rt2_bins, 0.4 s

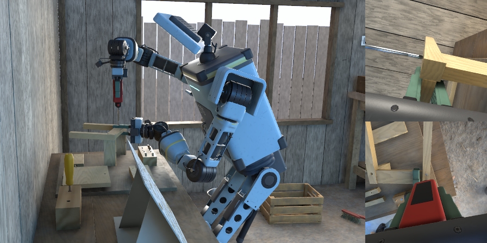R 477 -151 1100, 0 -2 -100, -8 -100 2, 42. L 488 -123 942, 95 -32 0, 1 0 -100, 15. Base. Camera 625 1868 1405, -21 -95 -21, -98 21 2

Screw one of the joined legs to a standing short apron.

0 128 128 144 126 127 132 185 130 127 149 122 122 126 254 128 128 128
